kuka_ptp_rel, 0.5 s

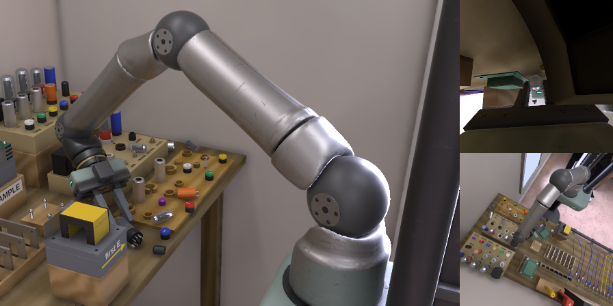R joints 24 61 11 77 5 96 16, 479 -88 27, -70 42 -57, -52 -86 0, 26. Torso joints 485. Camera -54 745 660, 31 -84 -44, -93 -36 3

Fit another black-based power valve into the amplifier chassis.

PTP_REL {A1 -0.83, A2 -11.43, A3 -2.02, A4 0.68, A5 -5.31, A6 -5.21, A7 -0.70}
GRIP(0.0)
